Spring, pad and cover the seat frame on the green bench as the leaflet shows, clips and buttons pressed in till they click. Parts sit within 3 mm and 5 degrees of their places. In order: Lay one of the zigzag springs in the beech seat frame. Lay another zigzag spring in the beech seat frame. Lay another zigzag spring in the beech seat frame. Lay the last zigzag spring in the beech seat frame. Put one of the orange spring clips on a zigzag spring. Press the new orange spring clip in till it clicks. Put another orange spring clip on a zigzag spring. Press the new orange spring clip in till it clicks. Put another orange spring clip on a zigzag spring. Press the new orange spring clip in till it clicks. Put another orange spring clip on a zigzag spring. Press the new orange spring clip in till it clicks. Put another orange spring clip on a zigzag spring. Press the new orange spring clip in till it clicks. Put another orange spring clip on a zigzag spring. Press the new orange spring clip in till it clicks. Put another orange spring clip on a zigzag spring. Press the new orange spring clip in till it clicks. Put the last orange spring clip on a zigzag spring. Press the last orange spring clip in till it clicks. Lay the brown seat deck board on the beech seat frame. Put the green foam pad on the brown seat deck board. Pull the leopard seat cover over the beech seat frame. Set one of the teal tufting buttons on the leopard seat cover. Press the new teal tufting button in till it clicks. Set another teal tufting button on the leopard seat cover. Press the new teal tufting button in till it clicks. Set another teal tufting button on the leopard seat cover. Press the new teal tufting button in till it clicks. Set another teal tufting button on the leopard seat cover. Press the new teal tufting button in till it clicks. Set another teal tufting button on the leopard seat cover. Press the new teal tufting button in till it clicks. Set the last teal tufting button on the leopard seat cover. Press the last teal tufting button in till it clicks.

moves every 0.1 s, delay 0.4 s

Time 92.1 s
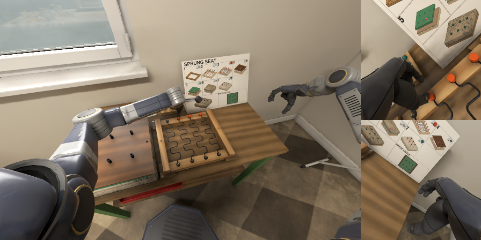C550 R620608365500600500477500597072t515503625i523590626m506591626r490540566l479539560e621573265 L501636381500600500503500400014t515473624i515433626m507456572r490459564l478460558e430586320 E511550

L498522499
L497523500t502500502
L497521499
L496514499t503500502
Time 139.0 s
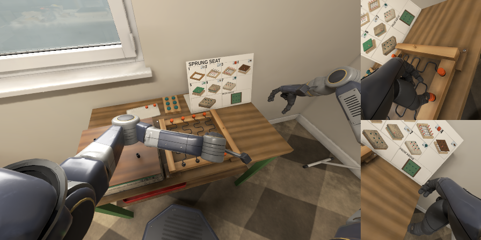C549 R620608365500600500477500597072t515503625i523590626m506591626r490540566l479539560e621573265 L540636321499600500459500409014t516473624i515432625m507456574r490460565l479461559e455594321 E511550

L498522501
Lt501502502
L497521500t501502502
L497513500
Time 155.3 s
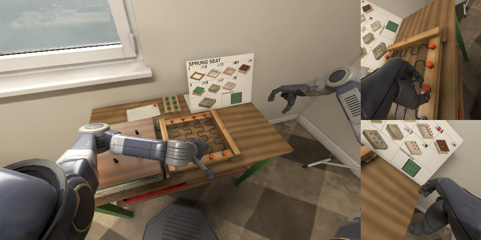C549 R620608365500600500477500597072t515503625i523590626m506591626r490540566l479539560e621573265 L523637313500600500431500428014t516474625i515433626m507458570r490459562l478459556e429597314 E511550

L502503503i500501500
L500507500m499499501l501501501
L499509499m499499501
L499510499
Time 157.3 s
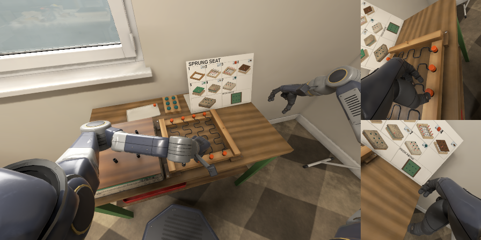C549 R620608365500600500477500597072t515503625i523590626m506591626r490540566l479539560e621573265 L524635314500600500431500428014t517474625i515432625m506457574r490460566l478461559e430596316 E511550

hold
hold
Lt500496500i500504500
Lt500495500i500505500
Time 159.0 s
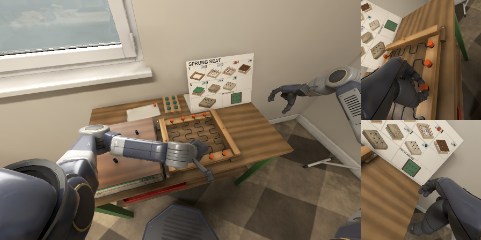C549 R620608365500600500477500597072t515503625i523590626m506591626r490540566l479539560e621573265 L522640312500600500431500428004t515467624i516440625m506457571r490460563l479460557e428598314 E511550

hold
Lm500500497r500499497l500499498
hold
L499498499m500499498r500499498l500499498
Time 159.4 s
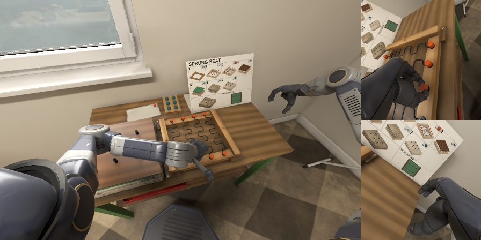C549 R620608365500600500477500597072t515503625i523590626m506591626r490540566l479539560e621573265 L522639312500600500431500428004t515467624i516440625m506456568r490460560l479460554e428598314 E511550

L499497499
L499496499
Lm500499499r499498499
L500498499
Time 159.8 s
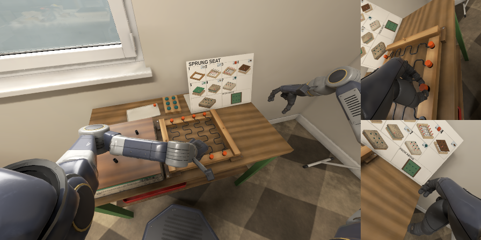C549 R620608365500600500477500597072t515503625i523590626m506591626r490540566l479539560e621573265 L522639313500600500431500428004t515467624i516440625m506456564r490459557l478459552e428598314 E511550

hold
hold
hold
hold
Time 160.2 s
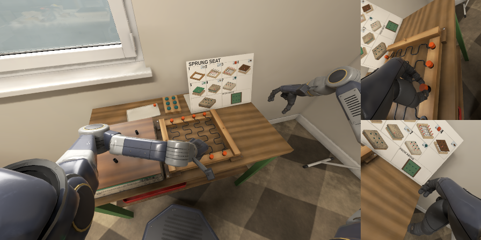C549 R620608365500600500477500597072t515503625i523590626m506591626r490540566l479539560e621573265 L522638312500600500431500428005t515467624i516440625m506455563r490458556l478458551e428598314 E511550

L499500498
L499501498
L499503499
L499504499e499498501
L499504499
L499504499
L499504499
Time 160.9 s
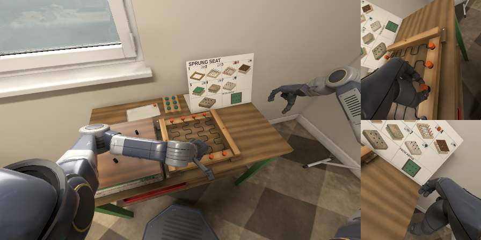C549 R620608365500600500477500597072t515503625i523590626m506591626r490540566l479539560e621573265 L523638312500600500431500428005t515467624i516440625m506454563r490457556l478458551e429598314 E511550

L499502499
hold
L499500499
hold
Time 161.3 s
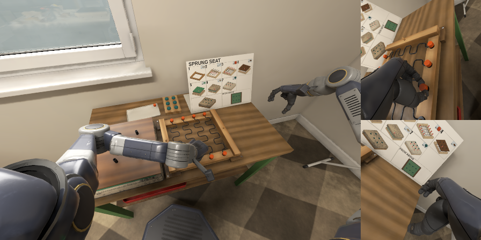C549 R620608365500600500477500597072t515503625i523590626m506591626r490540566l479539560e621573265 L523640312500600500431500428005t515467624i516440625m506454563r490457556l478458551e428598314 E511550

Lt501492498i501508498
Lt500497499i500503499
L499501499t500501500i500499500
Lt500502500i500498500
L499500500t500503500i500497500
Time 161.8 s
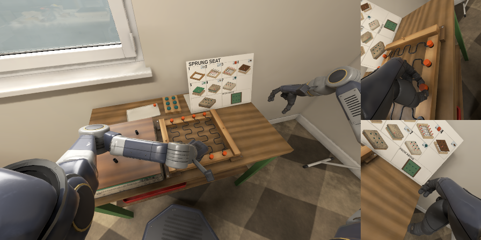C549 R620608365500600500477500597072t515503625i523590626m506591626r490540566l479539560e621573265 L523641312500600500431500428005t515467624i516440625m506454563r490457556l478458551e428598314 E511550

L499498500t500504500i500496500
L499496500m500500501
L499493499t500503500m500499503r500501502l500501501
L500489500i499499500m500502507r500502506l501502505
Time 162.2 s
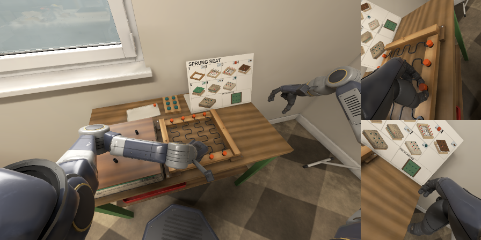C549 R620608365500600500477500597072t515503625i523590626m506591626r490540566l479539560e621573265 L522641312500600500431500428008t515469624i516438625m506454563r490457556l478458551e428598314 E511550

L501489502i499499500m500502507r500501505l500502504
L504490503m500501503r500501503l500501506
L506494506m500500502r500502503l500501504
L506498508m500500502r500502503l501501503
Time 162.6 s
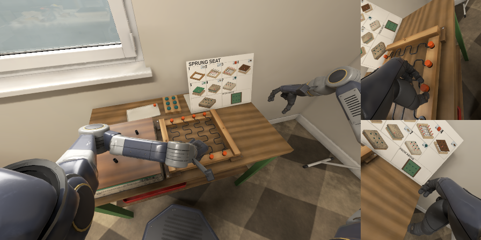C549 R620608365500600500477500597072t515503625i523590626m506591626r490540566l479539560e621573265 L522639312500600500431500428013t515472624i516434625m506454564r490458556l478458551e428597314 E511550

L505500506r500500502
L502503503m500500502r500500502l501500501
L500506500m500500502
L499509499m500500502r500499502
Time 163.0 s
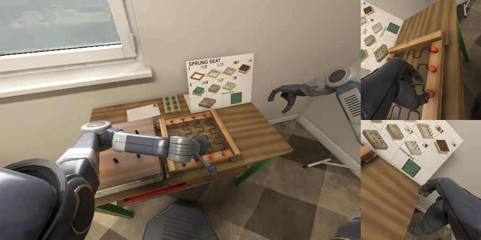C549 R620608365500600500477500597072t515503625i523590626m506591626r490540566l479539560e621573265 L525635315500600500431500428014t515473624i515433625m506456570r490460563l478461558e431596316 E511550

L499512499m500500502e498502498
L499517499
L498520501t501501501
L498522501
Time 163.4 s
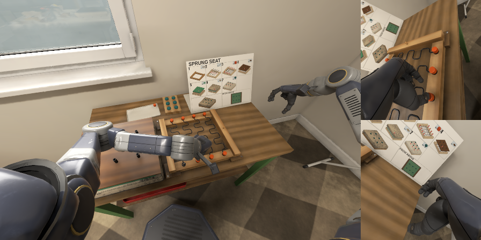C549 R620608365500600500477500597072t515503625i523590626m506591626r490540566l479539560e621573265 L526637316500600500431500428014t515473624i515433625m507457573r490461565l479461560e432596316 E511550

L498523502t502502503
L500501501500500500500t503505503i500498500
hold
R500499500
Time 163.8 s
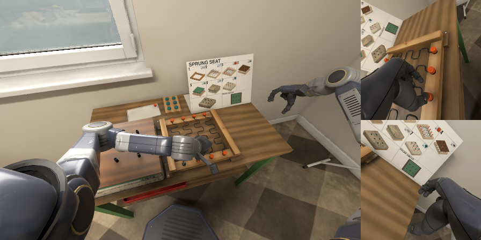C549 R621608366500600500477500597072t515503625i523590626m506591626r490540566l479539560e621573267 L527638317500600500430500428013t513472622i515433625m507457574r490460566l479461560e432597317 E511550

L498503498
hold
hold
L499502499
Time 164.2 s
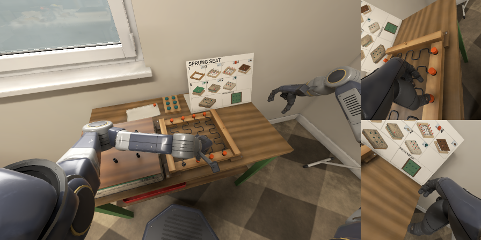C549 R620609365500600500477500597072t515503625i523590626m506591626r490540566l479539560e620573265 L527637316500600498430499428017t515476625i515431625m507457574r490460566l479461560e432596316 E511550

L499501499t500502500
L499500499
L498499498
L496498496
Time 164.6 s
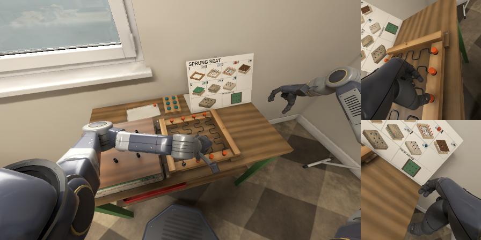C549 R621608365500600500477500597072t515503625i523590626m506591626r490540566l479539560e621573265 L527637316500600499430500428017t515475625i515431625m507457574r490460566l479461560e432597316 E511550

L493497494t500500499
L492497493t500499500
L492498492t500499500
L494500493e496498499
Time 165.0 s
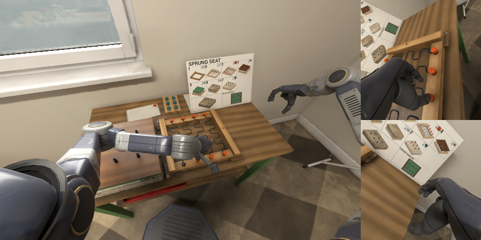C549 R620608365500600500477500597072t515503625i523590626m506591626r490540566l479539560e621573265 L526637316500600500430500428018t515477625i515431625m507457574r490460566l479461560e432597316 E511550

L495503495
L497506497501500500500
L498508498
L499507499
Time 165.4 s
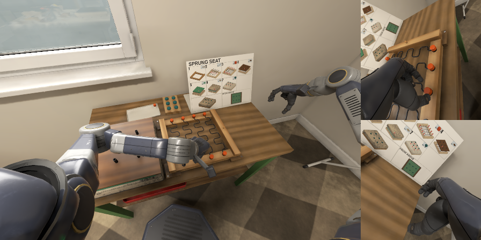C549 R621608365500600500477500597072t515503625i523590626m506591626r490540566l479539560e621573265 L524636313500600500430500428018t515476625i515431625m507457574r490460566l479461560e429597315 E511550

L499505500
L499503500
hold
hold
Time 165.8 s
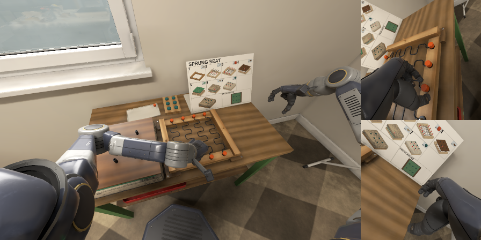C549 R620608365500600500477500597072t515503625i523590626m506591626r490540566l479539560e621573265 L522639312500600501430501428017t515476625i515431625m507457574r490460566l479461560e428598314 E511550

Lt500499500i500501500
Lt500494500i500505500
Li500505500
Lt499495500i500505500
Lt500495500i501506500
Lt500495500i501506500
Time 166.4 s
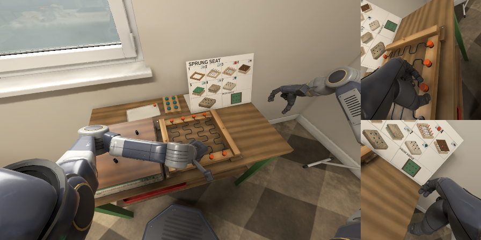C549 R620608365500600500477500597072t515503625i523590626m506591626r490540566l479539560e621573265 L522640312500600501430501428016t515475625i515432625m507457574r490460566l479461560e428598313 E511550

Lt500495500i500501500
Lt500498499i500504499
Lt500494498i501508498m500500498r500500499l500500499
Lt501490496i502513496m500500497r500500497l500500497
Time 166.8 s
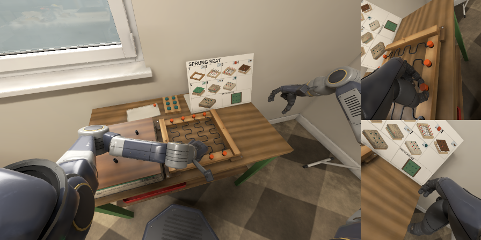C549 R620608365500600500477500597072t515503625i523590626m506591626r490540566l479539560e621573265 L522640312500600501430501428007t515468625i515438626m507457574r490460566l479461560e428598313 E511550

Lt501489496i502513495m500500497l501500497
L499498499t501488497i502513496m500500497r500500497
L499497499t501488497m500500497r500500497l501499497
L499496499m500500497
L499496499m500500497r500500497l500500498
Lm500500497r500499497l500500498
hold
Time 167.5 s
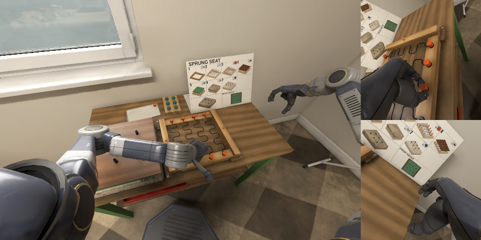C549 R620609365500600500477500597072t515503625i523590626m506591626r490540566l479539560e621573265 L522640312500600500430500428004t515467624i516439625m507456571r490460563l479461557e428598313 E511550

Lm500500497r500499497l500499498
hold
Lt501489497
Lt501495498i501506498
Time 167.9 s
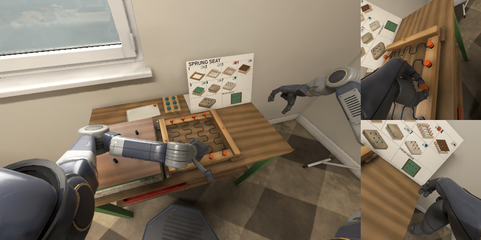C549 R620608365500600500477500597072t515503625i523590626m506591626r490540566l479539560e621573265 L522640312500600500430500428004t515467624i516439626m507456567r490460559l479460554e428598313 E511550

L499500499t500501500i500499500m500500501r500500501l500501501
Lt500502500i500498500
L499500499t500502500i500497500l500500501
L499497499t500503500i499497500
L499492499t500505500i499495500m500500502r500500502l501500502
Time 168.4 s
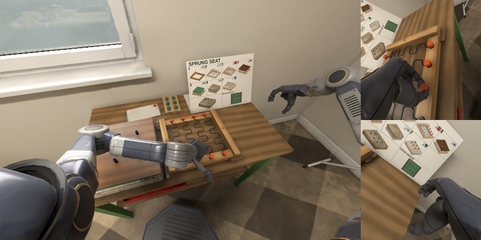C549 R620608365500600500477500597072t515503625i523590626m506591626r490540566l479539560e621573265 L522640312500600501430501428005t515467624i516439626m507456564r490459557l479459552e428598313 E511550

L495486506500499500500m500500505r500501504l501502503
L488482516500498500500i500498499l501502503
L481485527500495500500i500500499m499499504l500501503e480486499
L475493537500491500500m499500502r500500502e475489494
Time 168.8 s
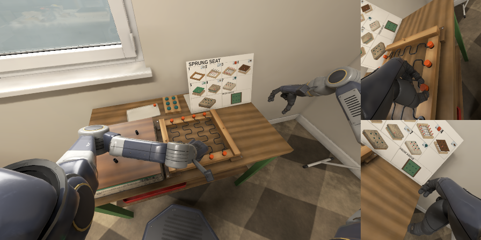C549 R621608365500600500477500597072t515503625i523590626m506591626r490540566l479539560e621573265 L523640312500600501430501428008t515469624i516436626m507456565r490459558l478460553e428598313 E511550

L471498543500489500500m500500502r500500502e474492490
L470500544500489500500m500500502r500500502l501500502e477493490
L471499544500489500500m500500502r500500502e481494491
L471499543500490500500m500500502r500500502e485495492
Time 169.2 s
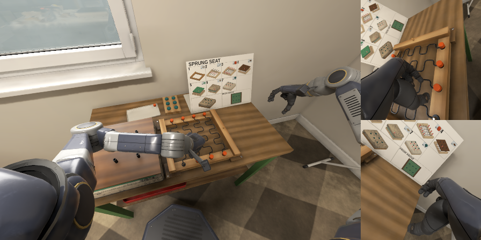C549 R620609365500600500477500597072t515503625i523590626m506591626r490540566l479539560e621573265 L518633319500600501433501425015t515474624i515432625m507456570r490460562l479462556e423594314 E511550

L471500543500490500500i500501500l500499501e487494494
L470500543500489500500e491494496
L471499543501489500500e494495498
L471499543501489500500e496495500
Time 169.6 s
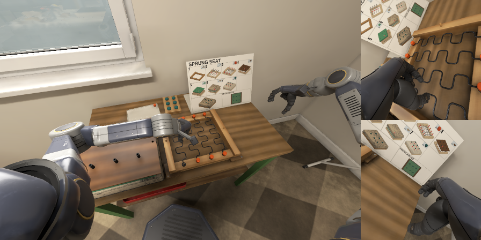C549 R621609365500600500477500597072t515503625i523590626m506591626r490540566l479539560e621573265 L506633339500600500447500415015t515474624i515432625m506456573r490460564l479462559e413591310 E511550

L471499543500489500500e500495503
L471499543500489500500e502495504
L472499543501489500500e504495506
L471499543501489500500e506494508
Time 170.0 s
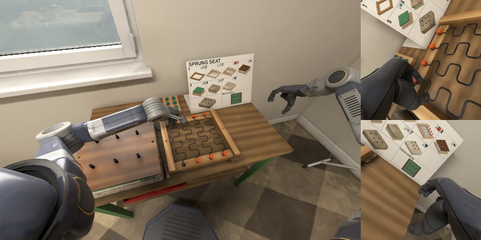C549 R621609365500600500477500597072t515503625i523590626m506591626r490540566l479539560e621573265 L493633359500600500461500408014t515474624i515433625m507456574r491460565l479461559e408588308 E511550

L472501541501490500500e507494509
L474502538501490500500e509494510
L478504533501491500500
L481506529501493500500
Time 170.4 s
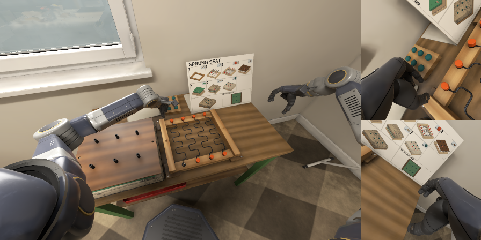C549 R621609365500600500477500597072t515503625i523590626m506591626r490540566l479539560e621573265 L481633379500600500478500402014t515474624i515433625m507456574r491460566l479461560e409586309 E511550

L483508525500494500500
L485509522500494500500
L487509518501495500500
L490508513501497500500
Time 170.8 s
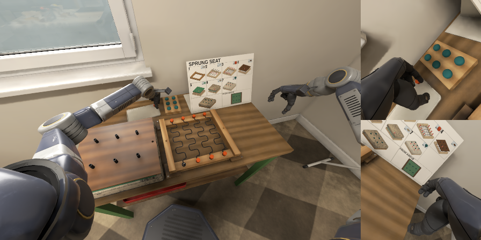C550 R621608365500600500477500597072t515503625i523590626m506591626r490540566l479539560e621573265 L470634397501600500493500400014t515474624i515433625m507456574r491460566l479461560e412583313 E511550

L494504507501498500500
L497501502
hold
hold
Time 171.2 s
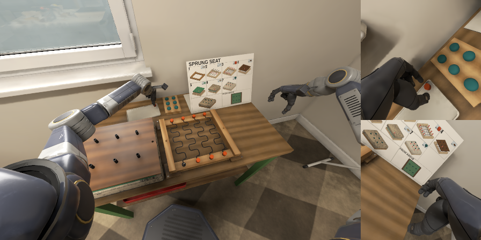C550 R621608365500600500477500597072t515503625i523590626m506591626r490540566l479539560e621573265 L463638407501600500502500400014t515474624i515433625m507456574r491460566l479461560e417584316 E511550

hold
hold
L500499498
hold
hold
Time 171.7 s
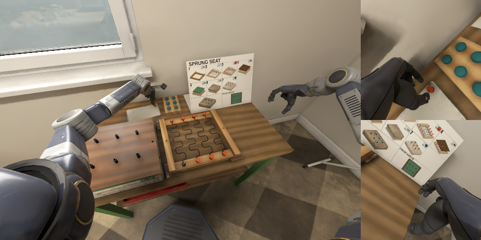C550 R621608365500600500477500597072t515503625i523590626m506591626r490540566l479539560e621573265 L461639410501600500503500400014t515474624i515433625m507456574r491460566l479461560e419584316 E511550

hold
L501499499 B500501500
L503499500 B499502500
L505500501 B497505500
L507499501 B496507500
L509499502500500500500 B495509500
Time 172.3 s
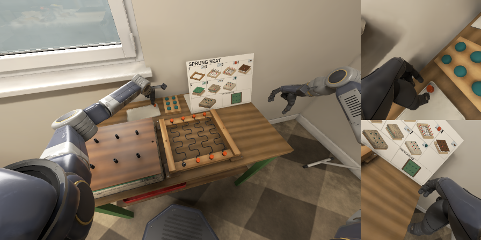C549 R621608365500600500477500597072t515503625i523590626m506591626r490540566l479539560e621573265 L462639410501600500503500400014t515474624i515433625m507456574r491460566l479461560e418584316 E511550

L510499503 B494510500
L512499503 B493512500
L513499503e513495508 B493513500
L513499503 B493513500
